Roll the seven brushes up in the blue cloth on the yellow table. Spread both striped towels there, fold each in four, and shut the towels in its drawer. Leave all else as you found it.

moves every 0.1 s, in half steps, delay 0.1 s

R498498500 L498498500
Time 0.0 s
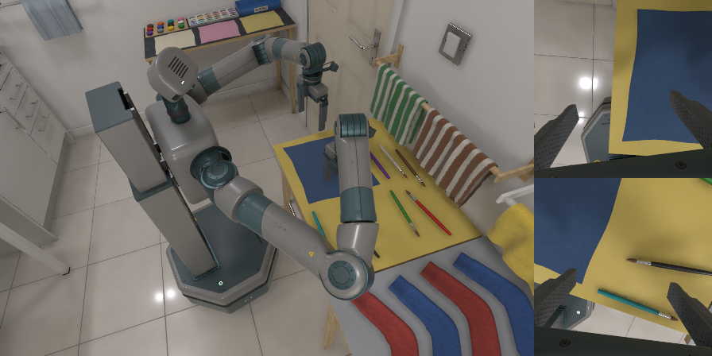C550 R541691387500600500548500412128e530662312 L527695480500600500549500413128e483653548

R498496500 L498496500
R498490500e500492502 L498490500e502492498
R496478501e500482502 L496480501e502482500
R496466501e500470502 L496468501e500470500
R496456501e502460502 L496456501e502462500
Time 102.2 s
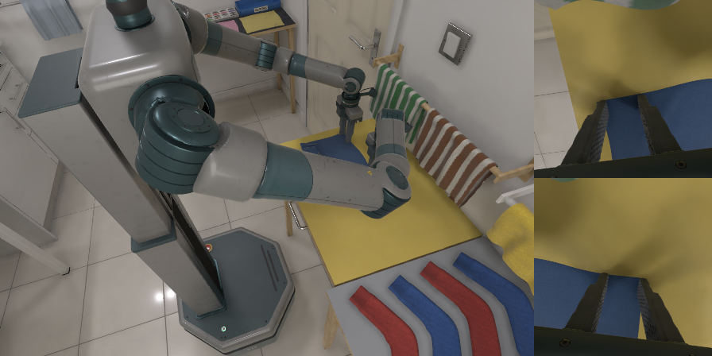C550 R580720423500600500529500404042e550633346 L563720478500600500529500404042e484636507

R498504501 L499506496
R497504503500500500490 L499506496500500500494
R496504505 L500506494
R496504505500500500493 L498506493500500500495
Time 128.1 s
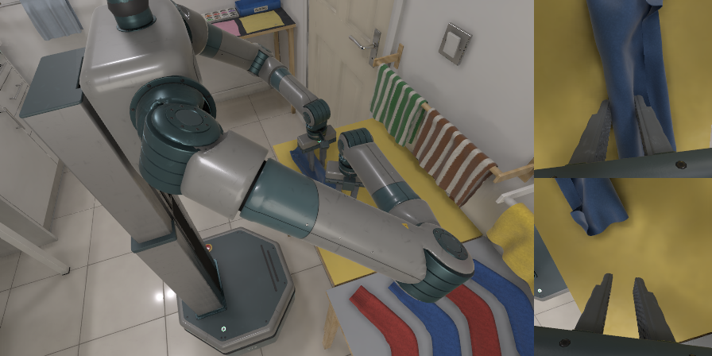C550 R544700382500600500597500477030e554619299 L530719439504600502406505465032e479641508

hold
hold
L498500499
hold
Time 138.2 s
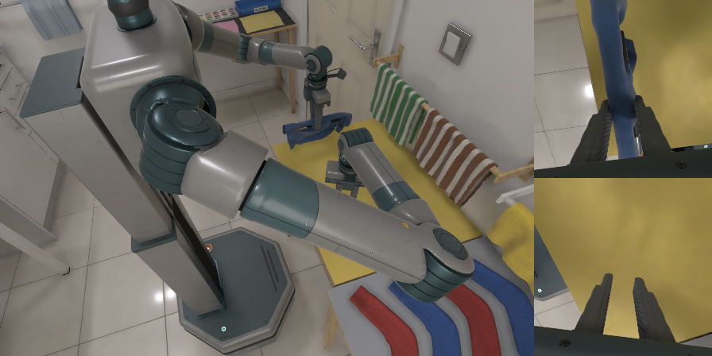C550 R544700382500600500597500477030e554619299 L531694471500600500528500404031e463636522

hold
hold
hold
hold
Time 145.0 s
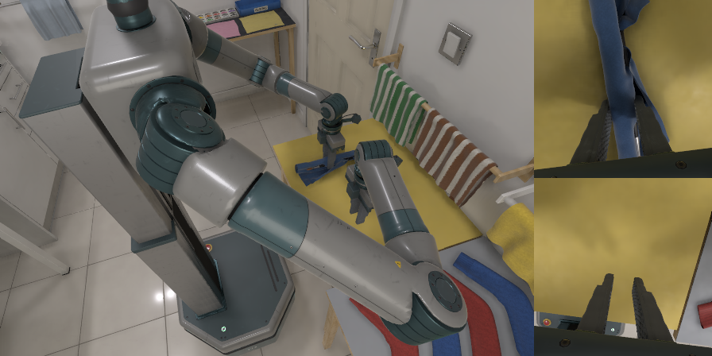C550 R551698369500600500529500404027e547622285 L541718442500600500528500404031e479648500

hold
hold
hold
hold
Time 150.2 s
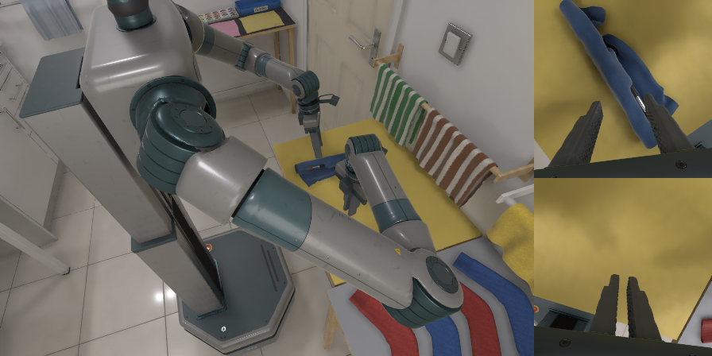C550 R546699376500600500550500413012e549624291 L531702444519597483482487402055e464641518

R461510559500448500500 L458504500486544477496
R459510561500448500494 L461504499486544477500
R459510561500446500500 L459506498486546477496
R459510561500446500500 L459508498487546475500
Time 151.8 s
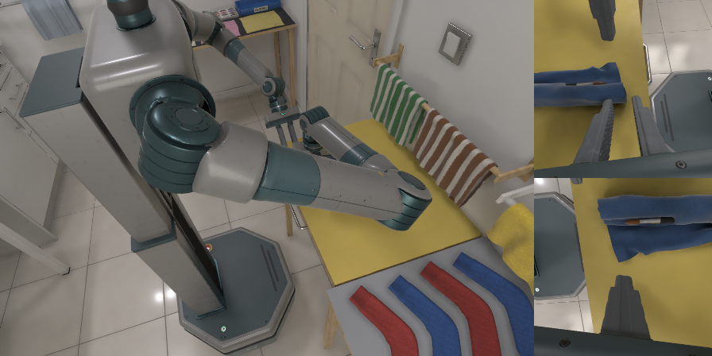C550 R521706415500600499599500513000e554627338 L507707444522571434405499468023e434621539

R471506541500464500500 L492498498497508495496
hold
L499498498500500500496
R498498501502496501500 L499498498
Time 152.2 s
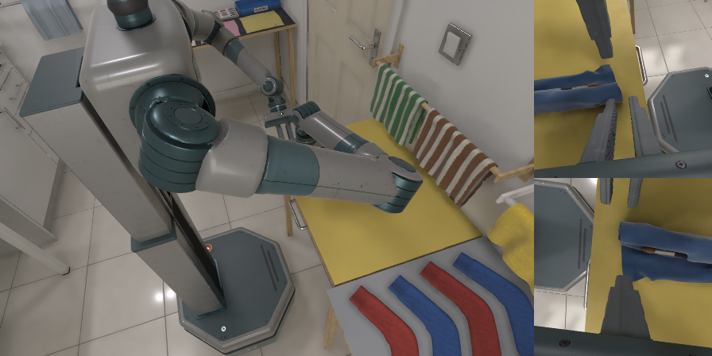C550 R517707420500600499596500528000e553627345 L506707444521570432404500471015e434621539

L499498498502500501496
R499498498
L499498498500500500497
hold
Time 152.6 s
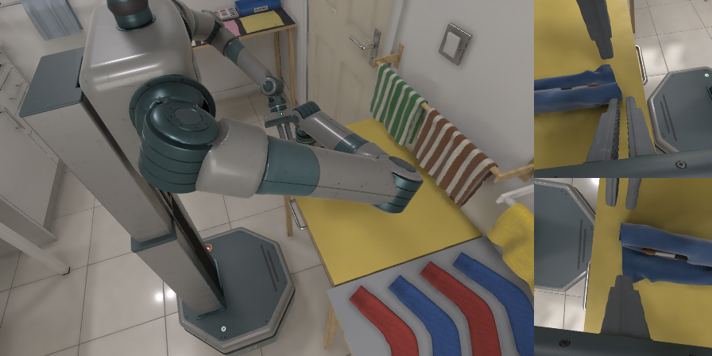C550 R517707420500600500596500529000e553627345 L506706444521571432404500471005e434621539

L499498498500500500497
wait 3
R499498496
hold
hold
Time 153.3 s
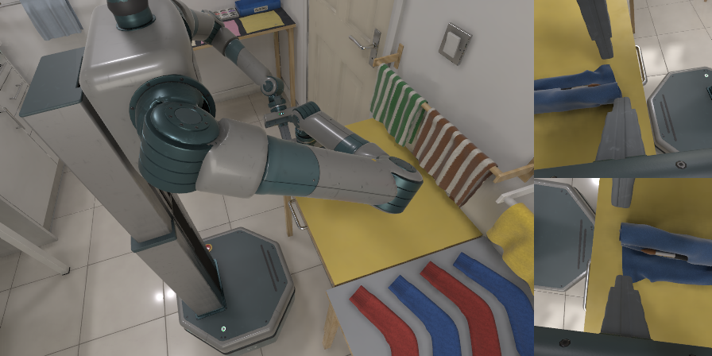C550 R517707420500600500596500529000e553627345 L506706444521571432404500471000e434621539

hold
hold
L502500492
L507500485
L511504478
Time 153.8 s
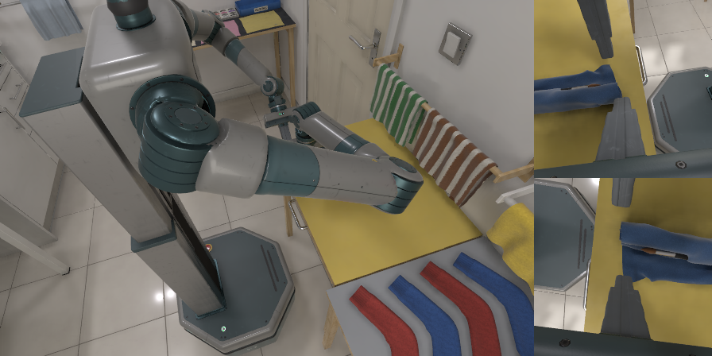C550 R517707420500600500596500529000e553627344 L506707444521571432404500471000e434621539

L514506473
L516512469
L518516468
L517522472
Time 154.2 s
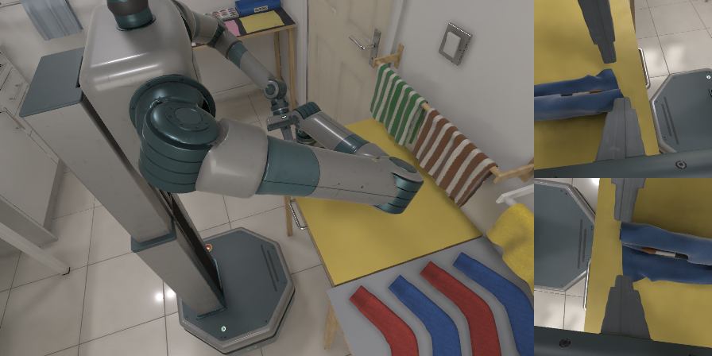C550 R518707420500600500596500529000e553627344 L509708439521571432404500471000e438625537

L516526474
L512530481
L509532484
L503530489
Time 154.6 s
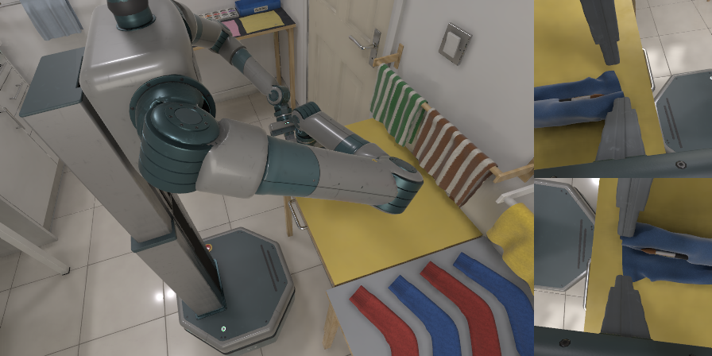C550 R517707420500600500596500529000e553627344 L511713436521570432404500471000e441629534

L502526492
L499516496
hold
hold
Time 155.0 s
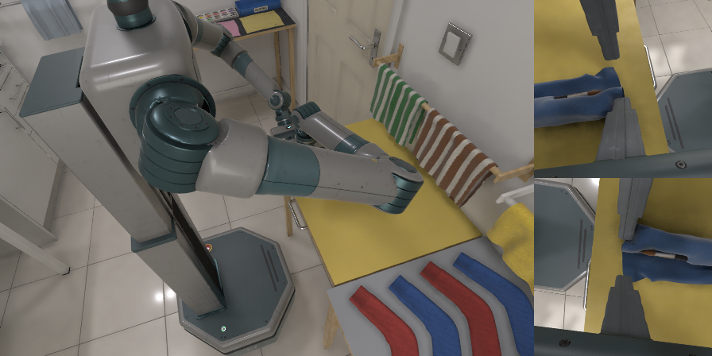C550 R517707420500600500596500529000e553627344 L512716435521570432404500471000e441631532

hold
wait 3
L499498496
hold
hold
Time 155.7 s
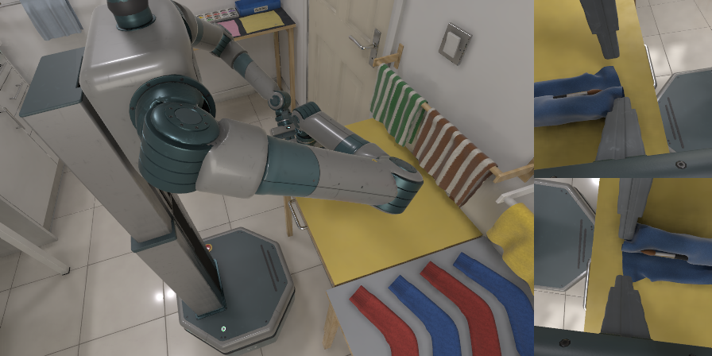C550 R517707420500600500596500529000e553627344 L511717436521571432404500471000e441631532

L499498496
hold
hold
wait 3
L499500498
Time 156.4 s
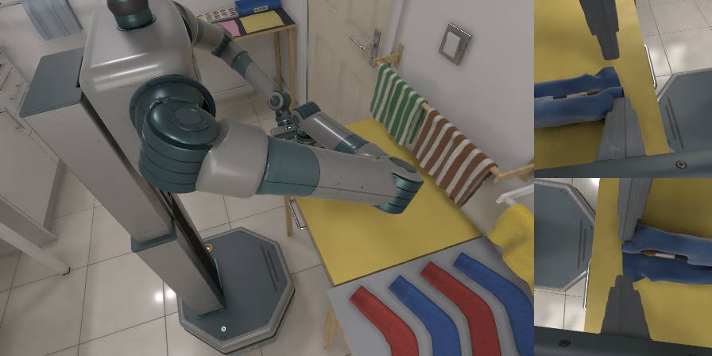C550 R517707420500600500596500529000e553627344 L512717435521571432404500471000e441631532

L499502498
L499504498
L499506498
L501506498
L501508498
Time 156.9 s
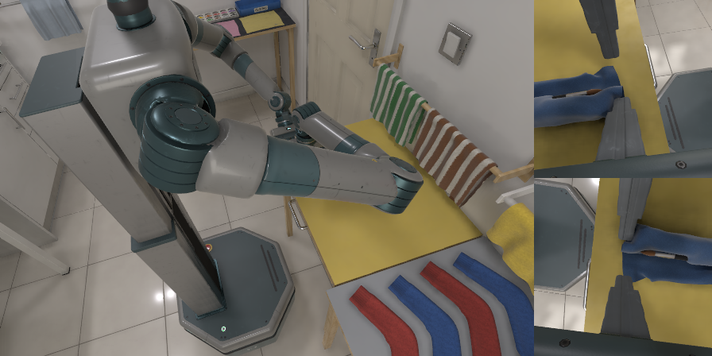C550 R517707420500600500596500529000e553627344 L512717435521571432404500471000e441632532

L499508498
L498508499
L498508499
hold
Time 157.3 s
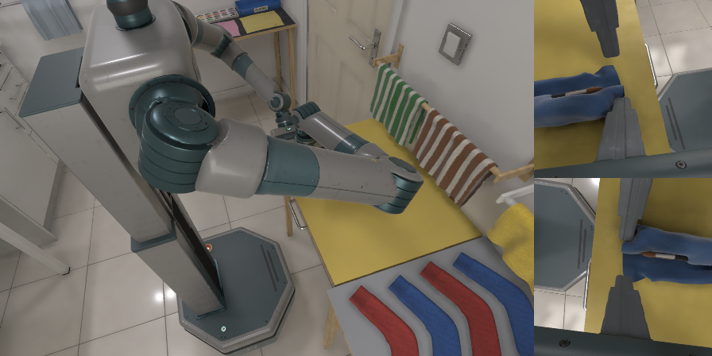C550 R517707420500600500596500529000e553627344 L512718435521570432404500471000e441632532

L498506499
hold
hold
L498504499
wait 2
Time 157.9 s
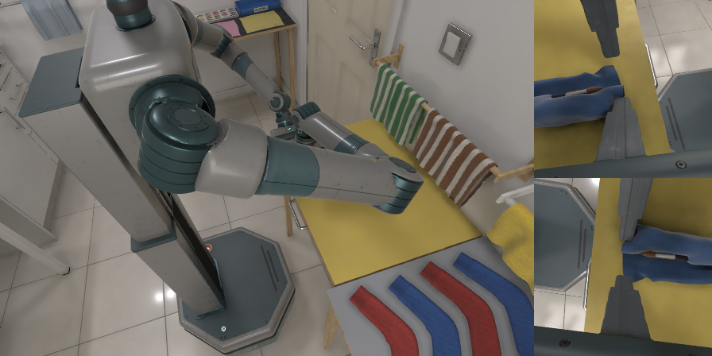C550 R517707420500600500596500529000e553627344 L512718435521570432404500471000e441632532

hold
hold
hold
hold
hold
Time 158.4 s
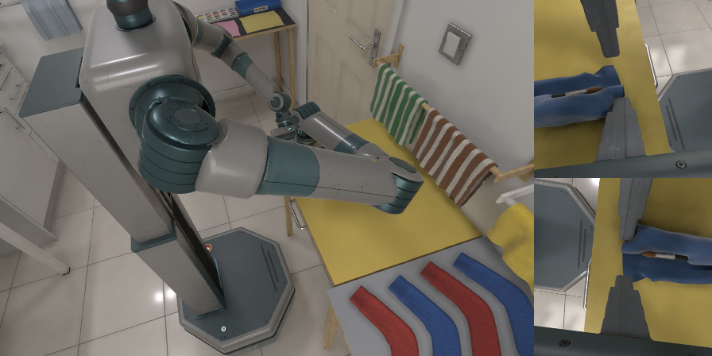C550 R517707420500600500596500529000e553627344 L512718435521570432404500471000e441632532

hold
hold
hold
hold
hold
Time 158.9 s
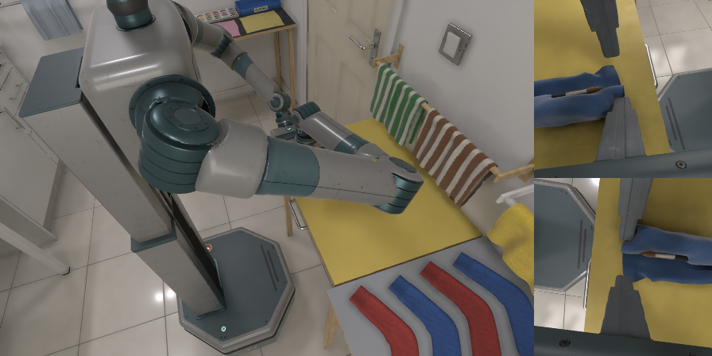C550 R517707420500600500596500529000e553627345 L512718435521570432404500471000e441632532

hold
R498504506504500499500
R497510511508500500500
R494520519512502502500
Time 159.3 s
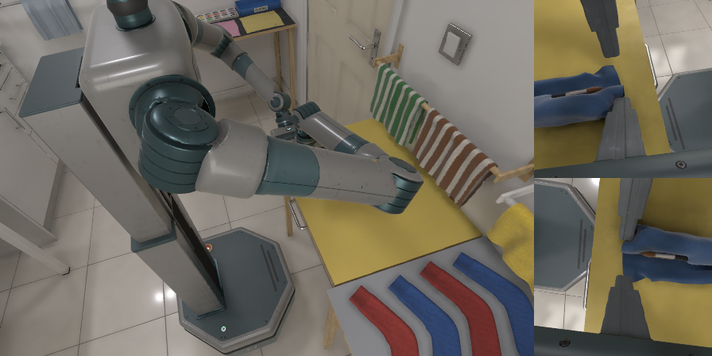C550 R517707420500600500596500529000e553627344 L512718435521570432404500471000e441632532

R493524523515502505500
R494528527519500506500
R493528529519500506500
R494524527518500503500
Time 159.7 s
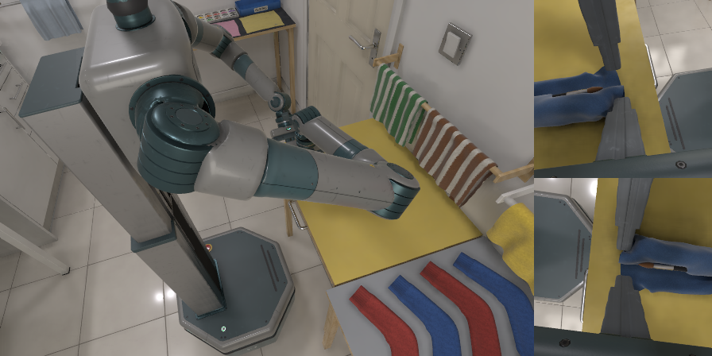C550 R517711424498600507596500528000e552630343 L512718435521570432404500471000e441632532

R493520523516500503500
R495512515
hold
L498506499
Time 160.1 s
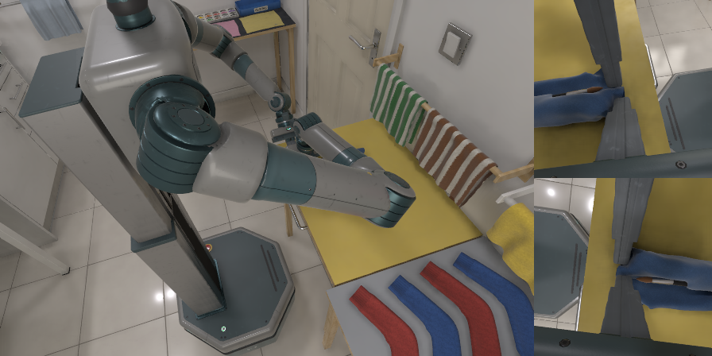C550 R516715428496599516596499528000e550634340 L512718435521570432404500471000e441632532

R498498499502500501500
hold
L498504499
hold
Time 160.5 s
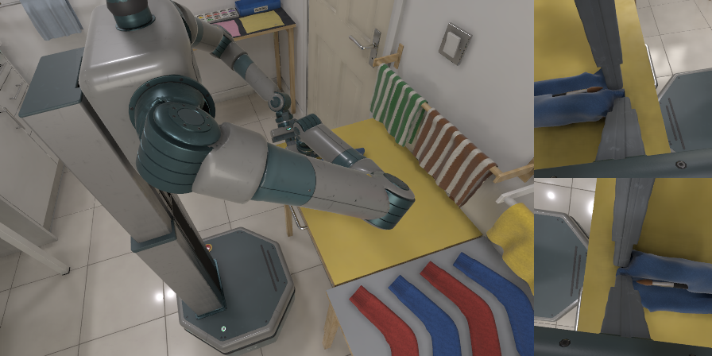C550 R515715428496598517596499528000e550634340 L512718435521570432404500471000e441632532

hold
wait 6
R501500498
R504500501
R508500502
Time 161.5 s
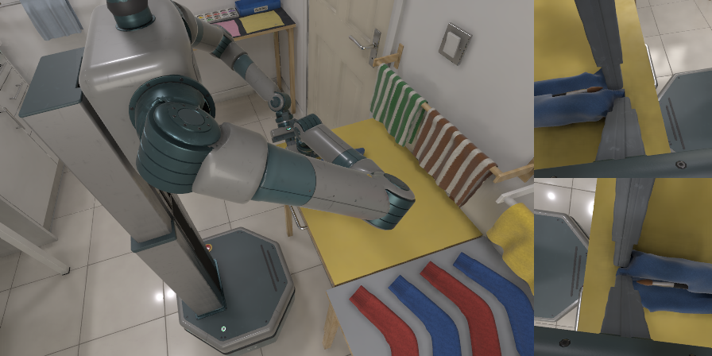C550 R516715428496598517596499528000e550634340 L512718435521570432404500471000e441632532

R510498503
R512498502
R512498502
R512498502
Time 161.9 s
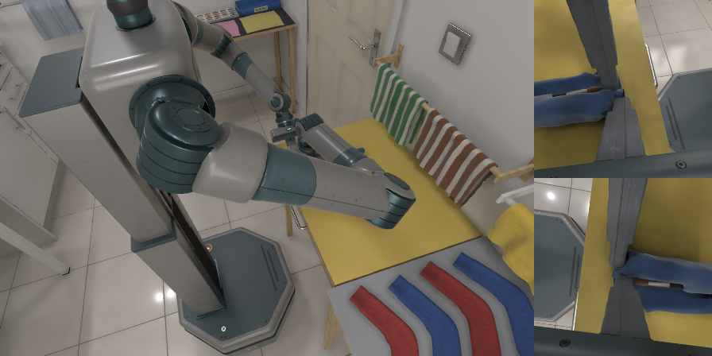C550 R517715429496598517596499528000e550634340 L512718435521570432404500471000e441632532

R512498502
R512498502
R514500502
R514500502
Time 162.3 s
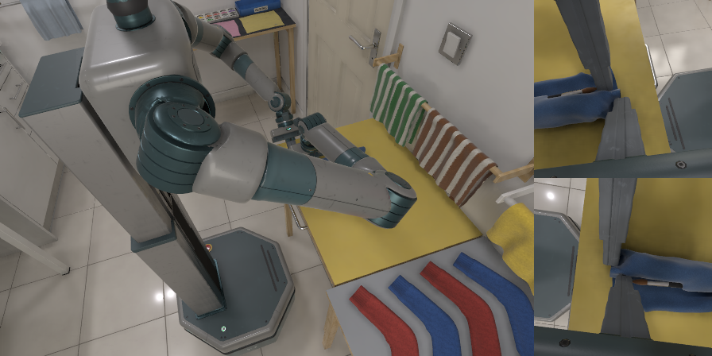C550 R519715430496598517596499528000e550633340 L512718435521570432404500471000e441632532

R511500503
R511498503e507490506 L498506499
R511498503
R512498502
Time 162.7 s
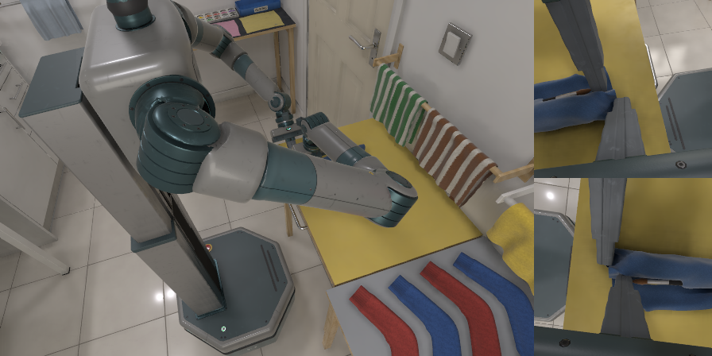C550 R521715430496598517596499528000e551632340 L512718435521570432404500471000e441632532

R510498501 L498504499
hold
hold
hold
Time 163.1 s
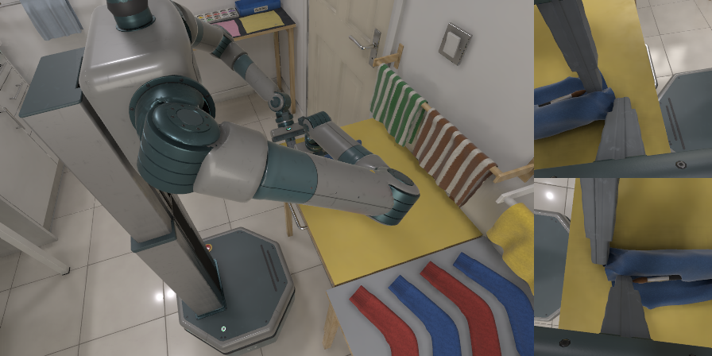C550 R523715431496598517596499528000e552631340 L512718435521570432404500471000e441632532

hold
hold
hold
hold
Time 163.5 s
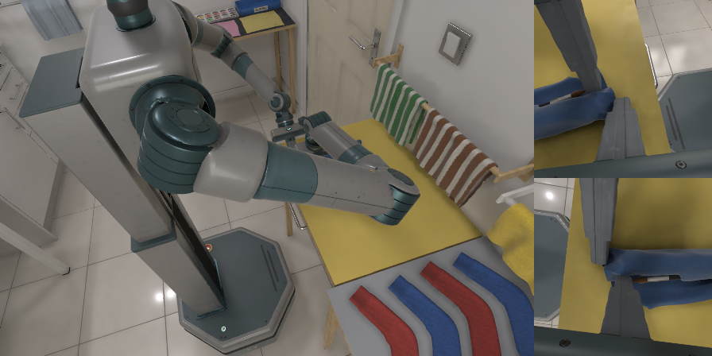C550 R523715431496598517596499528000e552631340 L512718435521570432404500471000e441632532

hold
hold
hold
hold
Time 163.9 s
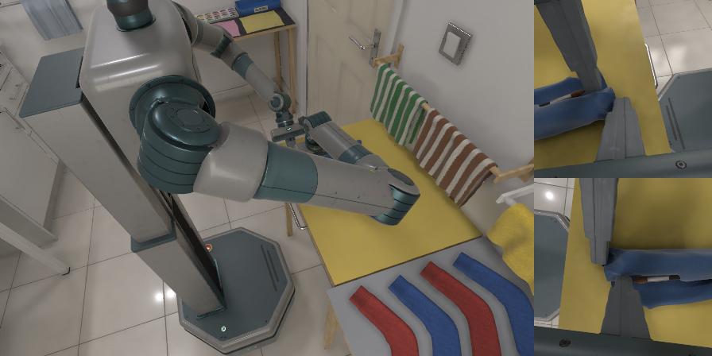C550 R523715431496598517596499528000e552631340 L512718435521570432404500471000e441632532

hold
hold
hold
hold
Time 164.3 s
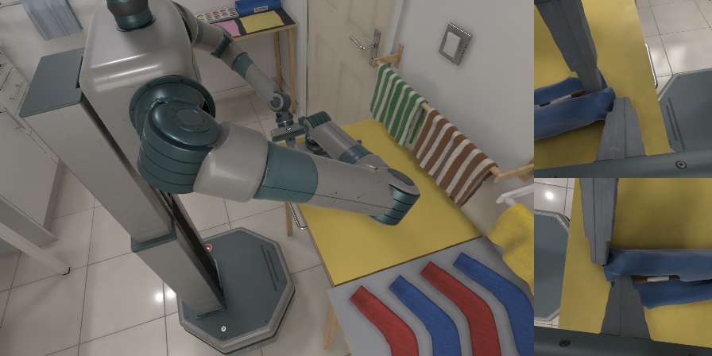C550 R523715431496598517596499528000e552631340 L512718435521570432404500471000e441632532

hold
hold
hold
hold
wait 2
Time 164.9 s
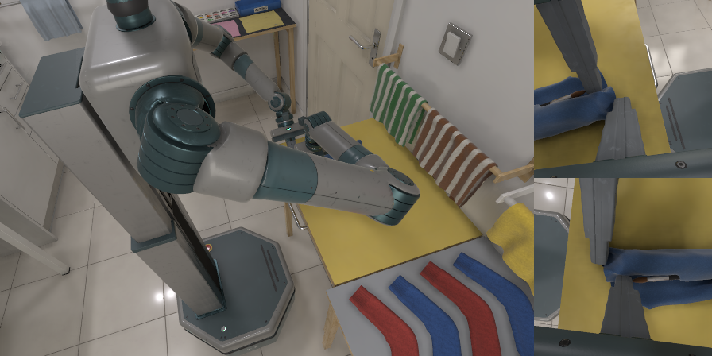C550 R523715431496598517596499528000e552631340 L512718435521570432404500471000e441632532

hold
hold
hold
hold
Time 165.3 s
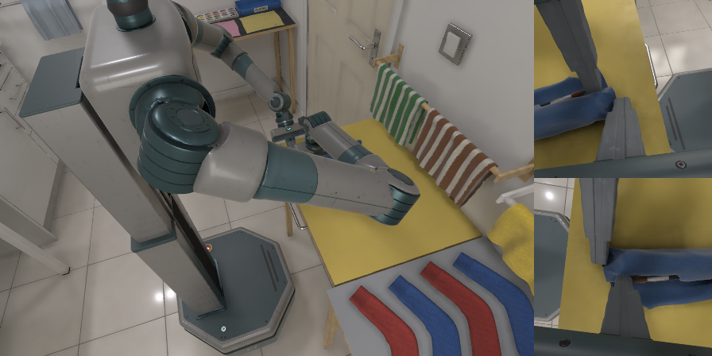C550 R523715431496598517596499528000e552631340 L512718435521570432404500471000e441632532

hold
hold
hold
hold
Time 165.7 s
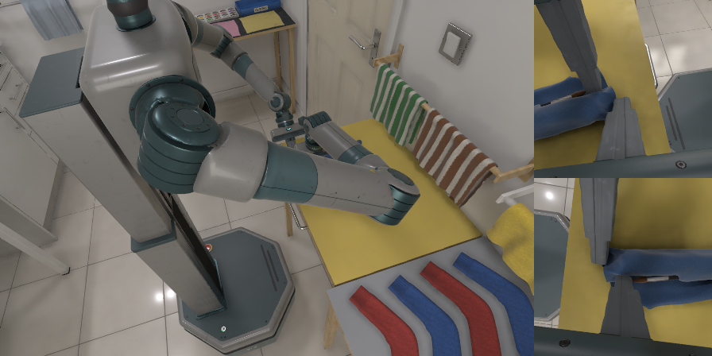C550 R523715431496598517596499528000e552631340 L512718435521570432404500471000e441632532

hold
hold
hold
L498506499
hold
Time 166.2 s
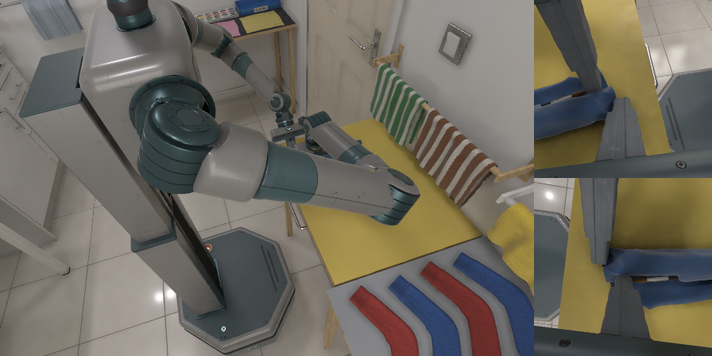C550 R523715431496598517596499528000e552631340 L512718435521570432404500471000e441632532

hold
L498504499
hold
hold
hold
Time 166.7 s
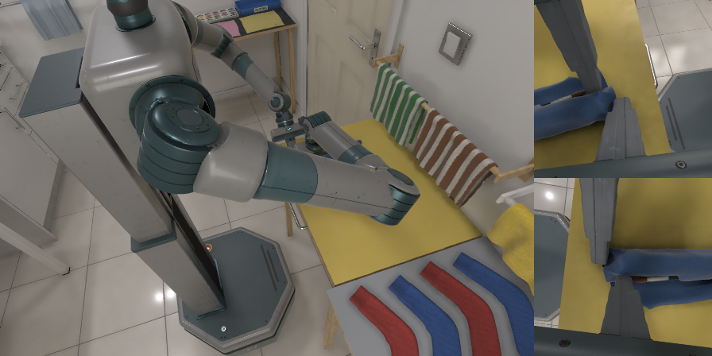C550 R523715431496598517596499528000e552631340 L512718435521570432404500471000e441632532

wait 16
R500500500
R504500501
R508498502
R511498503
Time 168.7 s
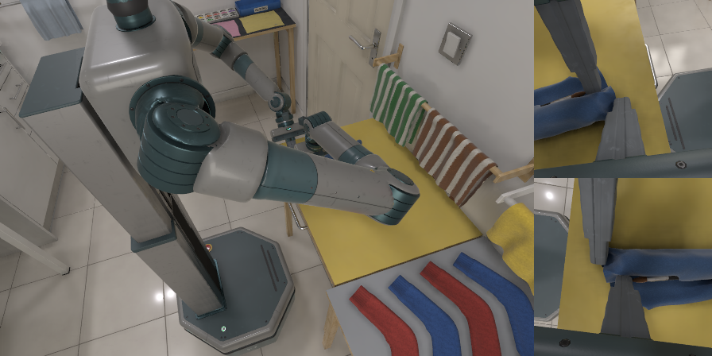C550 R523715431496598517596499528000e552631341 L512718435521570432404500471000e441632532

R513498506
R515498507 L498506499
R515498507
R513498504
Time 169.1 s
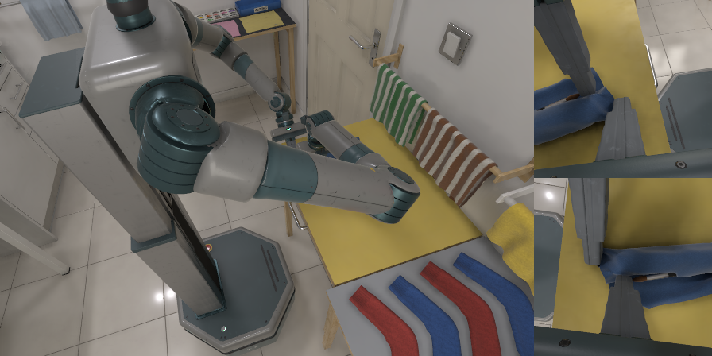C550 R525715432496598517596500528000e552631341 L512718435521570432404500471000e441632532

R513498504
R513500506 L498504499
R513500506
R513500506
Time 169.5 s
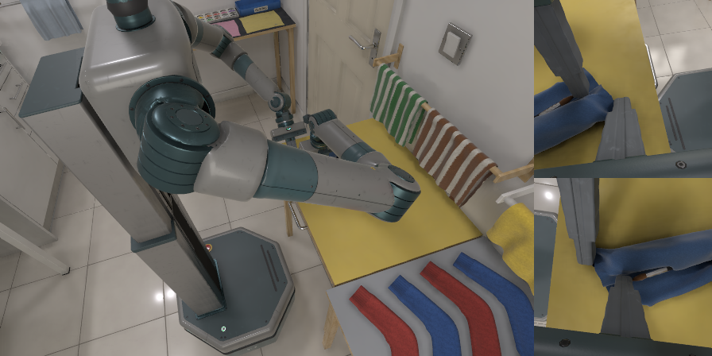C550 R527715433495598517596500528000e552630342 L512718435521570432404500471000e441632532

R511498503
hold
hold
hold
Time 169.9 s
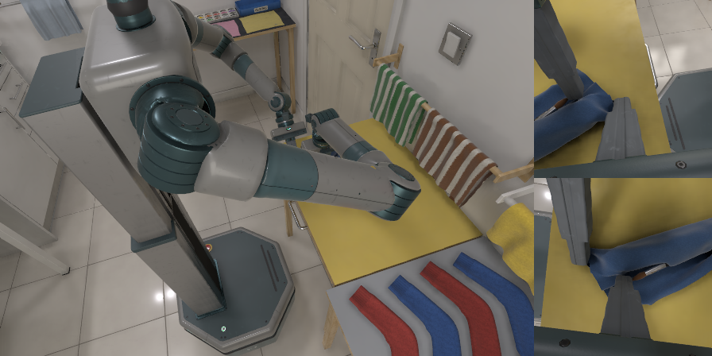C550 R529715434495598517596500529000e552630342 L512718435521570432404500471000e441632532

hold
hold
hold
hold
